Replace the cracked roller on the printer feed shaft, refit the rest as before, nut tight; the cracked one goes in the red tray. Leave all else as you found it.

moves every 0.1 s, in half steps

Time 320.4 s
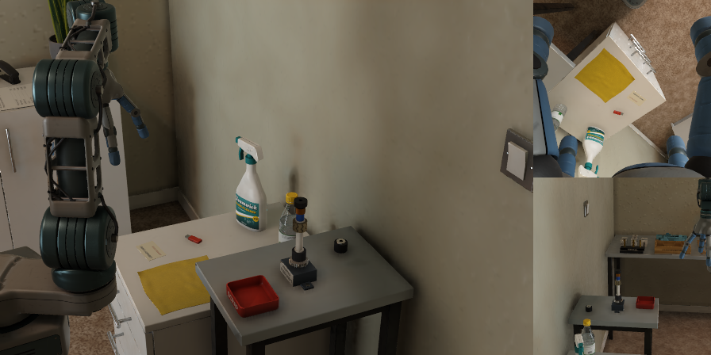C528 R413671612500600500453500588160t500407658i593500658m500593658r407500658e418615542

hold
B504500505
B514500519
B526501538
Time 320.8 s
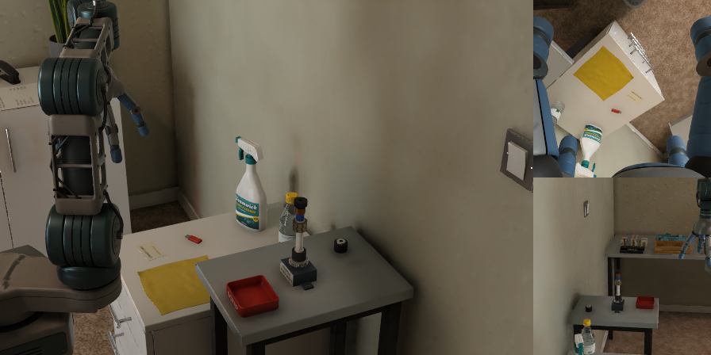C528 R413671615500600500450500587160t500407658i593500658m500593658r407500658e420615544

B535502553
R499502504 B541502560
B543502560
B540502556
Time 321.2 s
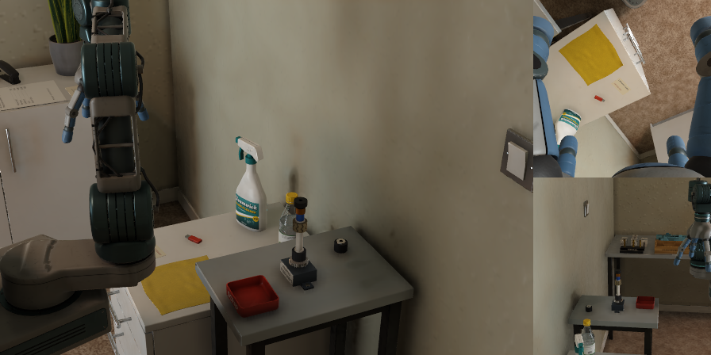C528 R412671633500600500435500576160t500407658i593500658m500593658r407500658e431615564

B532502546
B521501530
hold
R502498497
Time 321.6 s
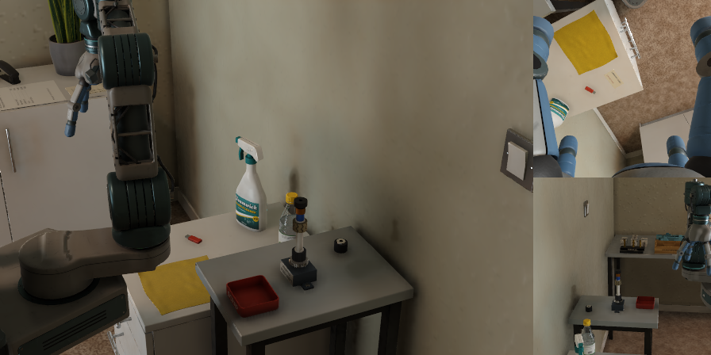C528 R410671640500600500429500571160t500407658i593500658m500593658r407500658e436615575

hold
hold
hold
hold
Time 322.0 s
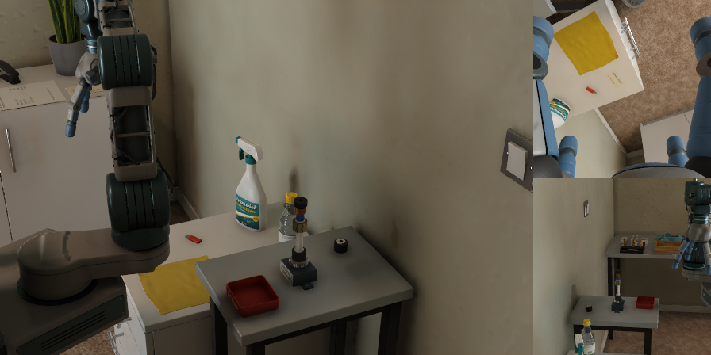C528 R411671640500600500430500571160t500407658i593500658m500593658r407500658e436615575

R512502495500514500500t500506500i494500500m500494500r506500500
R528504491500530500500t500512500i488500500m500488500r512500500
R547506484500536500500t500512500
R562508481500536500500t500511499i489500499m500489499r511500499e506512466
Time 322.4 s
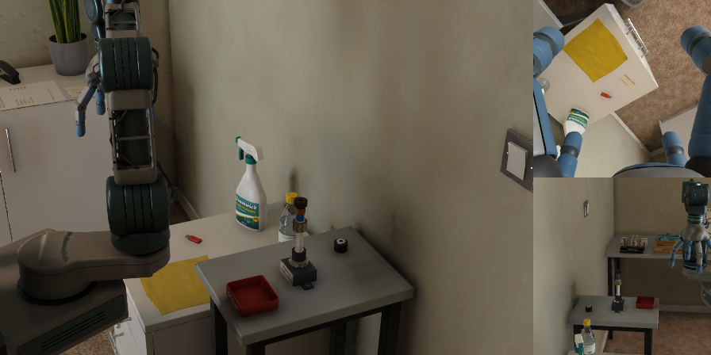C528 R416672638500600500443500582147t500417658i583500658m500584658r417500658e437615571

R578512479501536498500t500511500i489500500m500489500r511500500e502518466
R586512472500536500500t500511500i489500500m500489500r511500500
R591512472500536500500t500512500i488500500m500488500r512500500
R594514474500536500500t500511500i489500500m500489500r511500500
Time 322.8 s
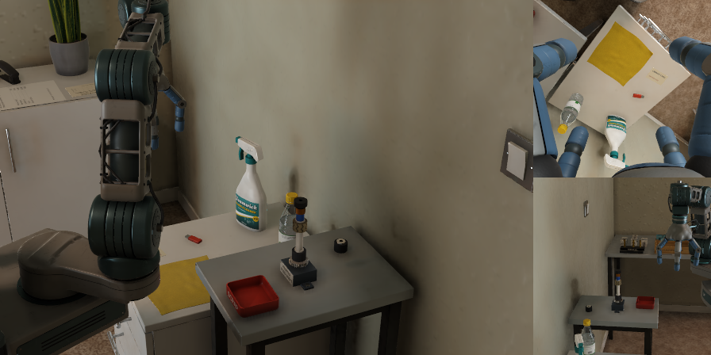C528 R436675633500600500470500595118t500433658i569500658m500570658r431500658e438618564

R593512469500534500500t500511500i489500500m500489500r511500500
R592512471500534500500t500512500i489500500m500489500r511500500
R592512473500536500500t500512500i489500500m500489500r511500500
R592510473501536498500t500512500i488500500m500488500r511500500
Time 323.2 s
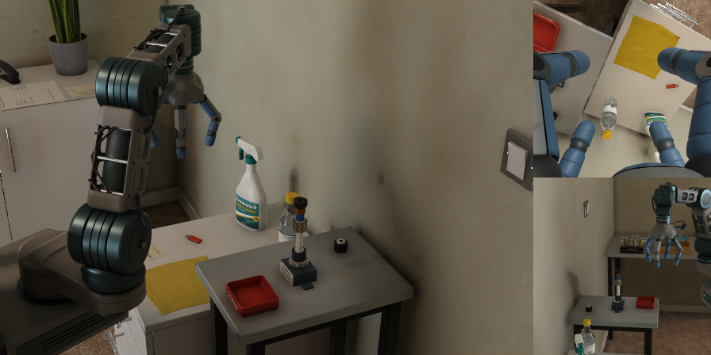C528 R453678627499600500492500600094t500445658i559500658m500559658r441500658e441620559

R592512473501536498500t500512500i488500500m500488500r512500500
R591514472500536500500t500511500i488500500m500488500r512500500
R590512474500536500500t500505500i489500500m500489500r512500500
R590512474499536497500t500504500i494500500m500494500r506500500
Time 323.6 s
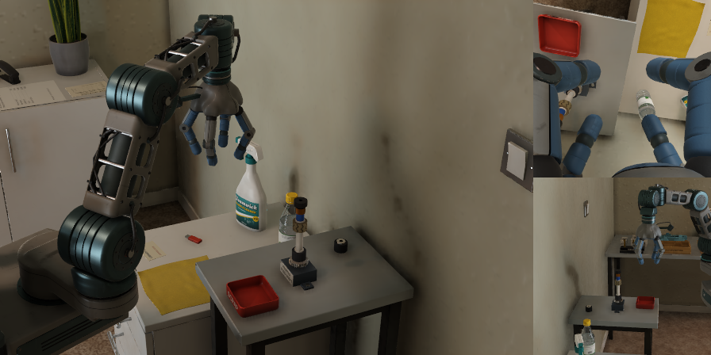C528 R473681621499600500519500598068t500458658i545500658m500545658r455500658e446623557

R591514472499536497500i498500499m500498499r502500499
R591516472501534498500t500507498i491500497m500491497r508500497
R591518475500534500500t500501500i498500500m500498500r502500500
R590520474500536500500t500499500
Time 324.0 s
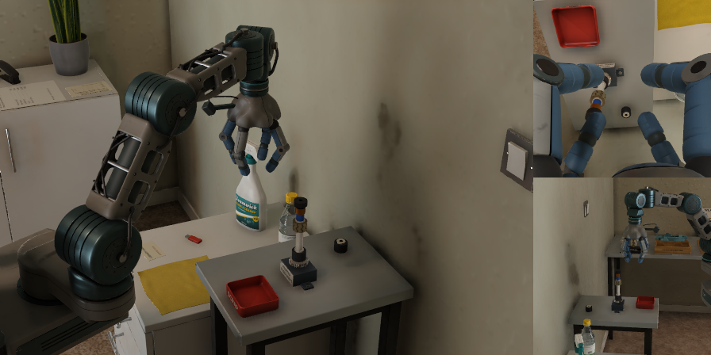C528 R495685614499600500547501588058t500462657i539500657m500539657r461500657e453627557

R587522475501536498500
R584524475499536497500
R576526478499536497500
R563530484500534500500
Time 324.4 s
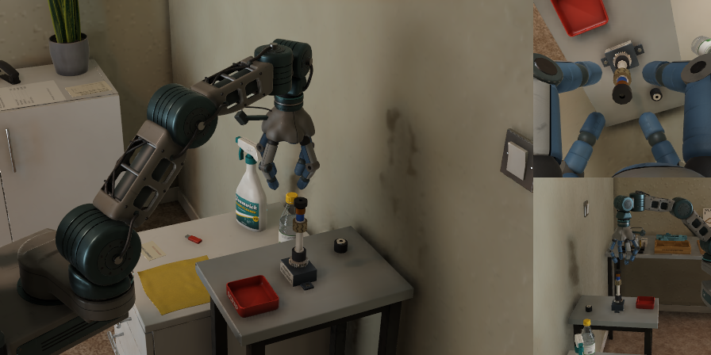C528 R510690610500600500567500575062t500460657i541500658m500541658r459500658e462633558

R542536488500534500500
R524540495501536498500
R508544498499536497500
R500546500501534498500
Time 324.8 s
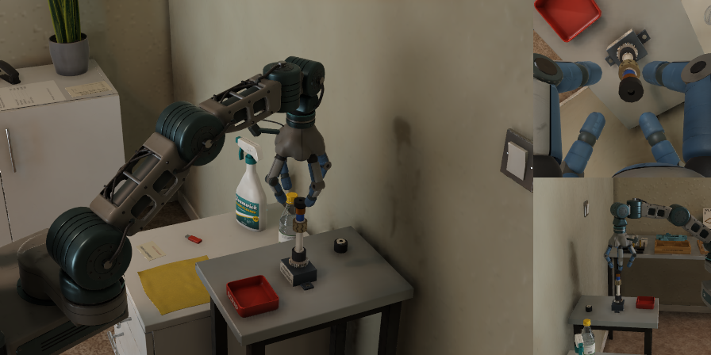C528 R516700608500600500585500552062t500460657i541500658m500541658r459500658e466642559

R499542502500534500500
R500528500500534500500
R500514500500522500500
hold
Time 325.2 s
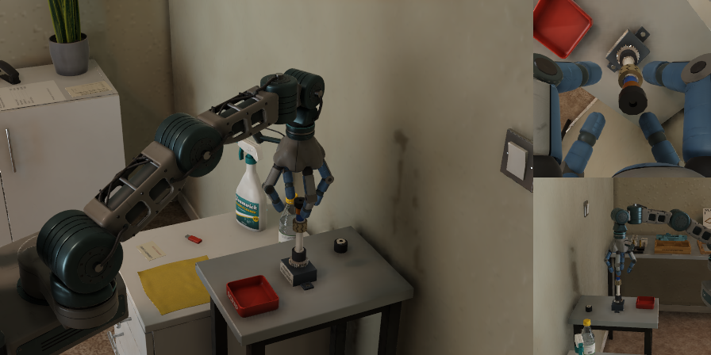C528 R516705608500600500594500535062t500460657i541500658m500541658r459500658e465648559

hold
R502500504t500506500i494500500m500494500r506500500
R503500506500498500500t500512500i488500500m500488500r513500500
R505502508t500512500i487500500m500487500
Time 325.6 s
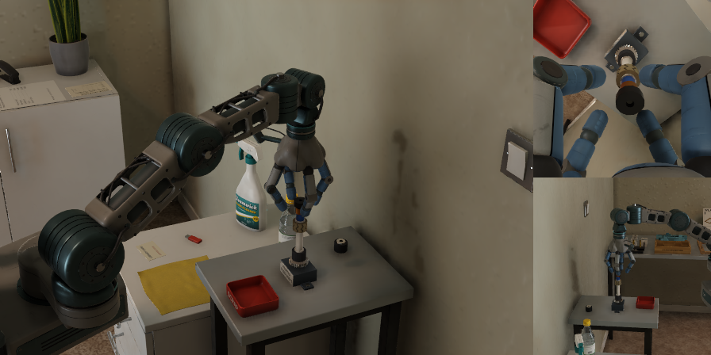C528 R517705609500600500594500535047t500467657i534500658m500534658r467500658e465648559

R503502506t500512500i487500500m500487500r513500500
R503502506t500511500i488500500m500487500r512500500
R503500506t500506498i490500496m500489496r511500496
R501500505500498500500t500512493i479500488m500478488r521500488
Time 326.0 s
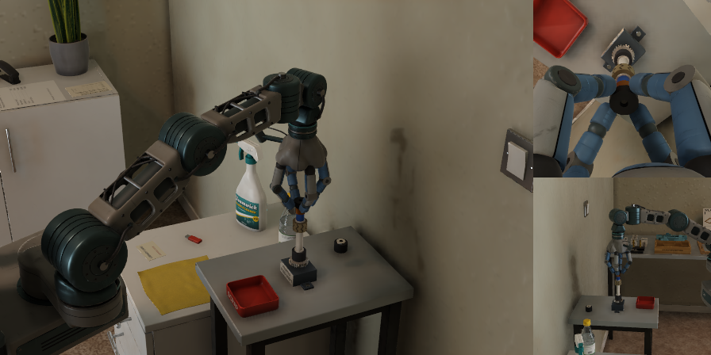C528 R518706610500600500594500535026t500478657i523500657m500524658r478500657e466648561

Rt500519487i468500478m500466477r531500478
Rt500520487i466500476m500464475r533500476
R498496503501498498500t500518489m500465476r532500478
hold
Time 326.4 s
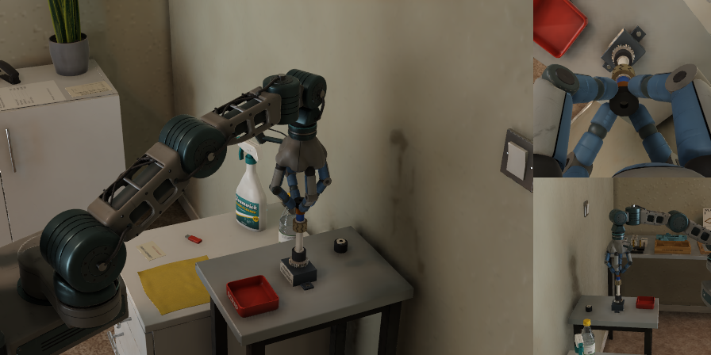C528 R518706610500600500593500536023t500481654i522500656m500523657r480500655e466649561

hold
hold
R500496504500496500500
R500496504500492500500
R500496504500486500500
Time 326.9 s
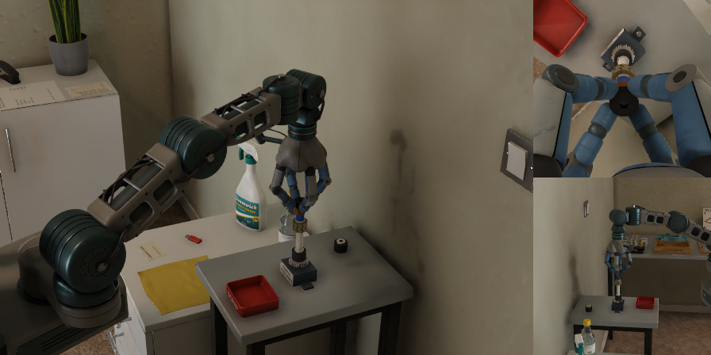C528 R518706610500600500593500537023t500481654i521500656m500523656r480500655e466650561

R500496504500472500500
R500496504500452500500
R500496504500426500500
R500496504500406500500
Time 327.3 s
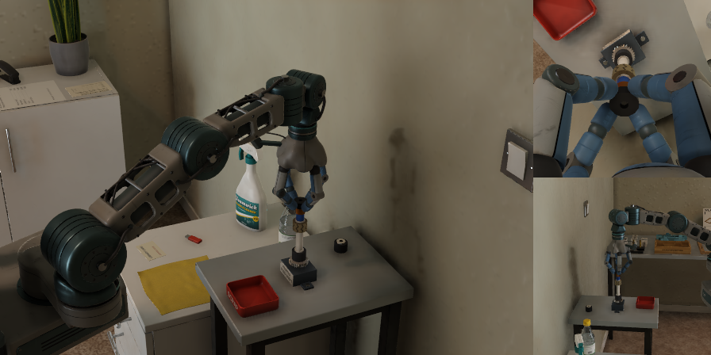C528 R518706610500600500576500565023t500481654i521500656m500523656r480500655e467650560

R497496505500398500500
R497496505500396500500
R497496505500396500500
R497496505500396500500
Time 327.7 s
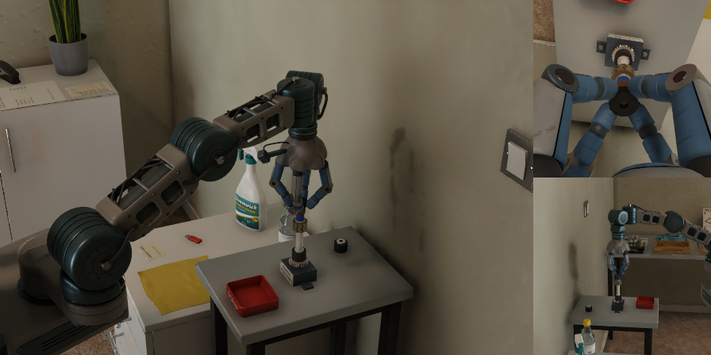C528 R518706610500600500512500599023t500481654i521500656m500523656r480500655e471650560

R495496504500396500500
R494496506500396500500
R494496506499398502500
R494496503499398502500
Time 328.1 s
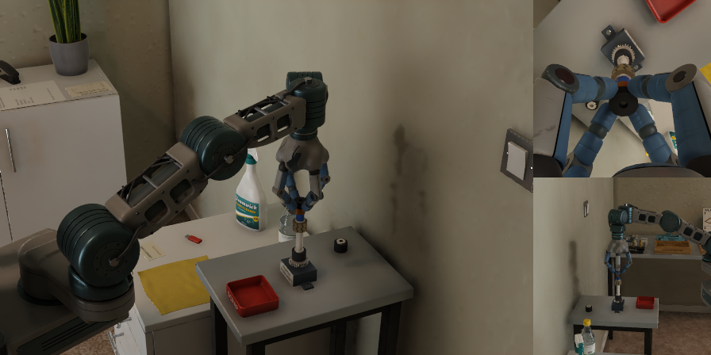C528 R518706610500600500449500586023t500481654i521500656m500522656r480500655e476650561

R494496503500396500500
R494496503500396500500e508496507
R492496502500396500500e501496503
R492496502500396500500t500517490e499496502
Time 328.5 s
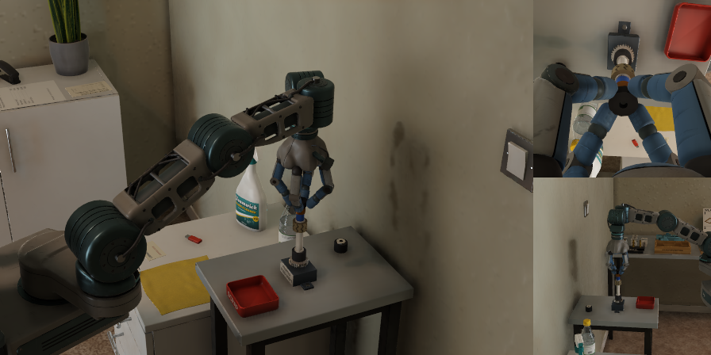C528 R518706610500600500402500520023t500480654i521500656m500522656r480500655e478650562

R493496500500396500500e497494501
R493496500500398500500e497494501
R494494499500398500500e497496498
R494496499500404500500
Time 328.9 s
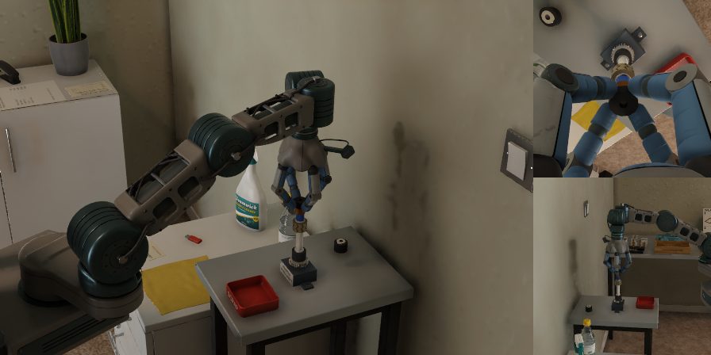C528 R518706610500600500410500456023t500480654i522500656m500522656r480500655e478649563

R494496499500438500500e498498499
R495496497500476500500
hold
hold
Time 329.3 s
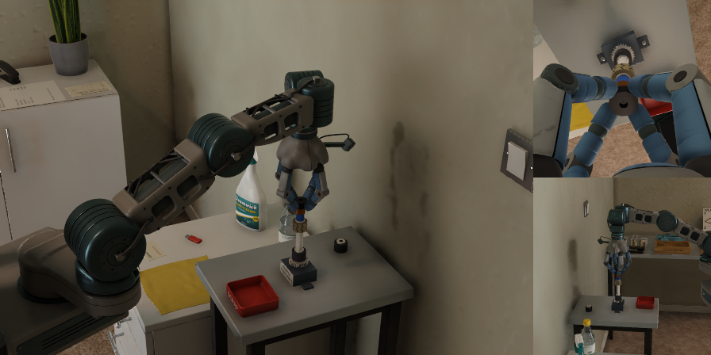C528 R518706611500600500432500427023t500480654i522500656m500522656r480500655e478650563

R498498499
hold
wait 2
R500500500
hold
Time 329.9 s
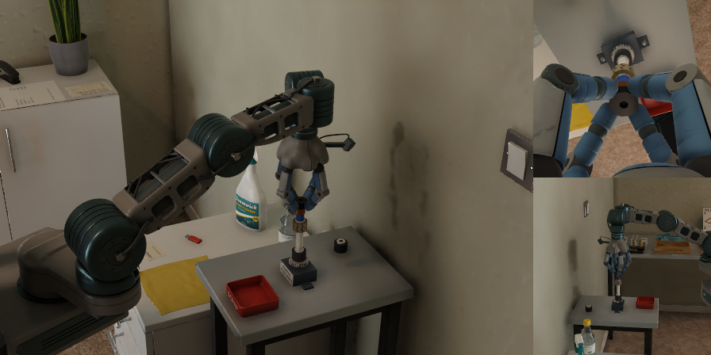C528 R518706611500600500432500427023t500481654i522500656m500522656r480500655e479650563

Rt500516492
hold
Rt500515492i468500478m500467478r530500480
R498498499500502500500t500508496i483500491m500483491r515500491
R495496497500504500500t500500499i501500500m500501500r499500500
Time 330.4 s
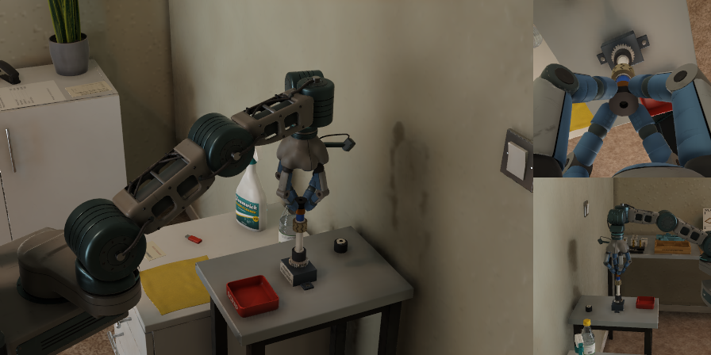C528 R518706611500600500431500427023t500480654i522500656m500522656r480500655e479650563

R495496497500516500500t500499500
R495496497500532500500
R498496496500560500500
R499498497500586500500
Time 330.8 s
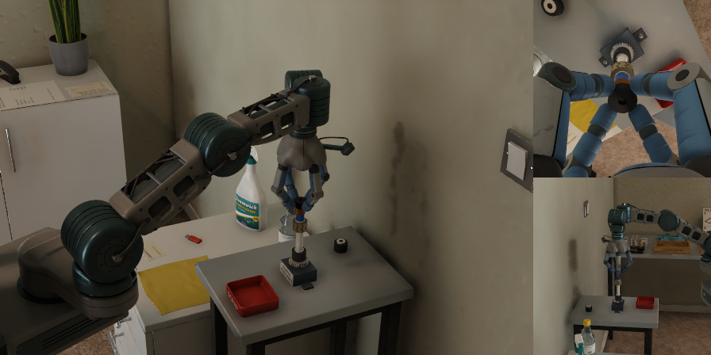C528 R518705610500600500412500453027t500477655i524500656m500523656r479500655e477649562

R501498498500602500500t500503499
R501500498500606500500
R499500497500608500500t500504498i498500499
R498500499500608500500
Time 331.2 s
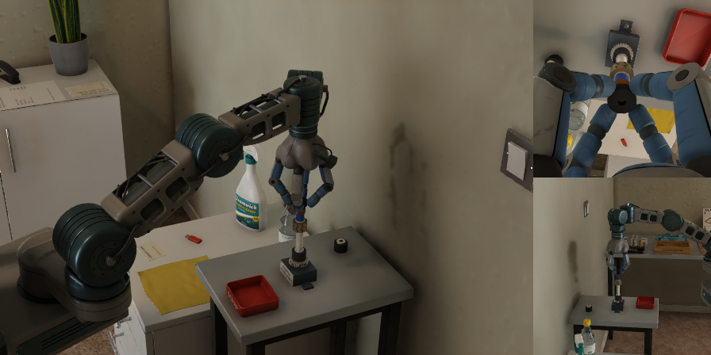C528 R518705610499600500404499528026t500478655i523500656m500523656r478500655e473649560

R498500499498606499500t500504498
R498500499498606499500
R498498499500608500500t500504498r502500499
R498498499500608500500t500504498
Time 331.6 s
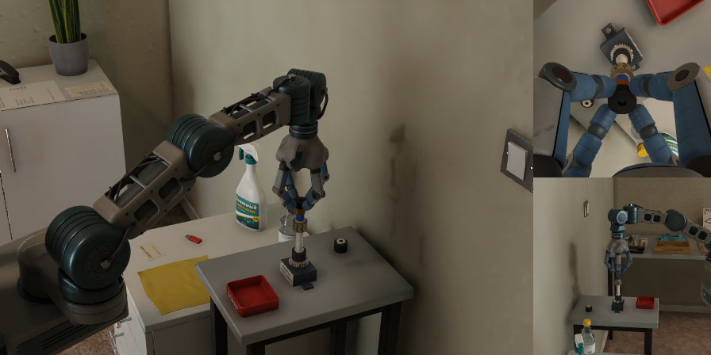C528 R518705610500600500452500588026t500478654i523500655m500523656r478500656e469649560

R498500499500606500500
R498500499498606499500t500504498i500500501
R498498499498608499500i500500501r503500499
R499498502500608500500i499500500e497500501
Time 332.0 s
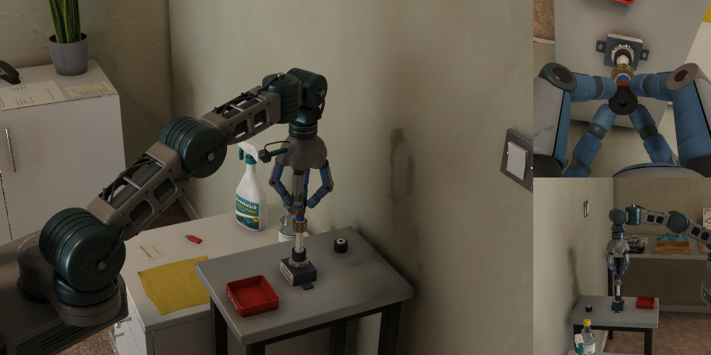C528 R518706610500600500518500598025t500480653i523500656m500524656r478500655e466650561

R499498502500606500500t500503499i500500499
R499500502500606500500e499498502
R499498502500606500500r503500498e502500501
R500498500500604500500e503502499
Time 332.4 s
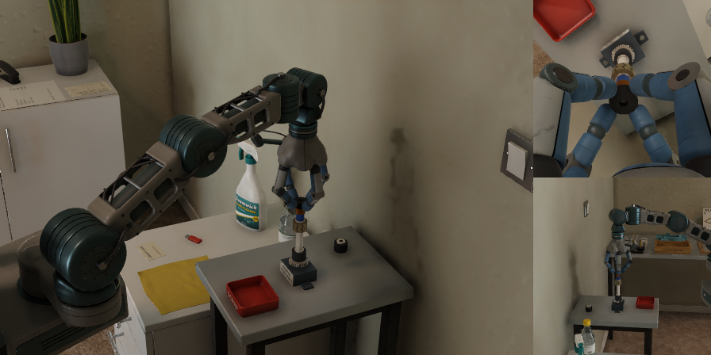C528 R518705610500600500587500548026t500479654i524500655m500524656r478500655e466649561

R499500502500604500500i499500500r504500498
R499500502500606500500
R501498503500606500500
R501498503501606498500m500498499
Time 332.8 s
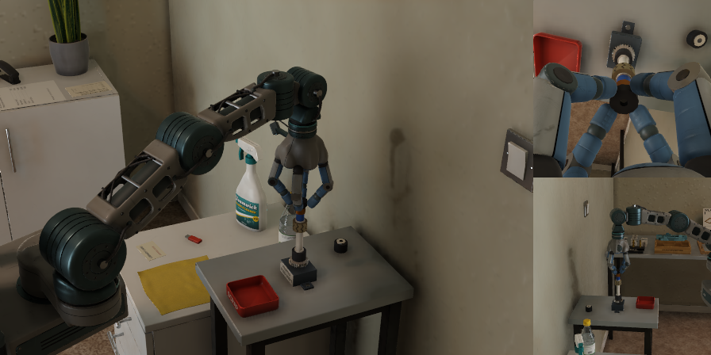C528 R518705610500600500598500483026t500479654i524500656m500525656r479500655e465649562

R503500499501606498500t500503499
R503500499500606500500e499498502
R502502501500606500500r503500499e503494490
R503502499500606500500e506490485
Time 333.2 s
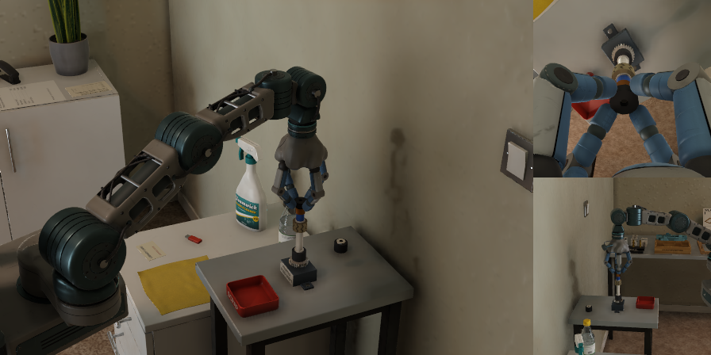C528 R518705610500600500550500413026t500480654i524500656m500525656r479500655e464649563

R502500497500606500500i498500499m500497499
R503500499500606500500
R503500499500606500500i497500499e500502504
R504500498500606500500r503500499
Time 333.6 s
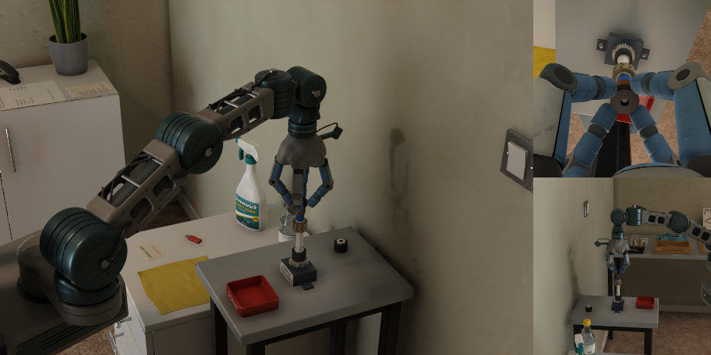C528 R518705611500600500474500403025t500479654i524500656m500524656r479500655e464649563

R500500496500580500500i496500499
R499502497500538500500i497500499
hold
hold
Rt500497502i498500500m500499500r500500501
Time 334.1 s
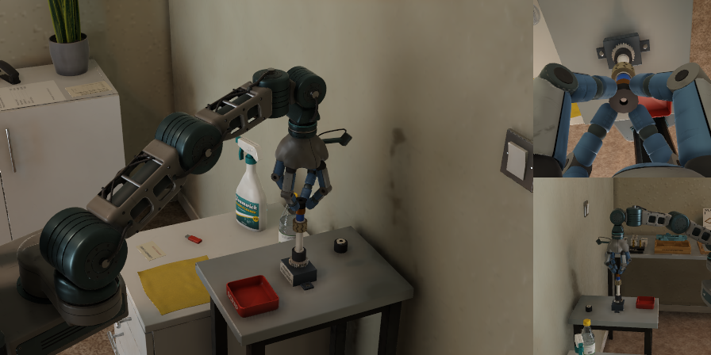C528 R518705611500600500449500414025t500479654i524500656m500523656r479500655e464650564

Rt500501500i491500497m500492497r507500498
R502500497500496500500t500506498i484500493m500485494r514500494
R501500498500490500500t500510495i483500491m500484492r517500491
R501500498500476500500i484500492m500486493
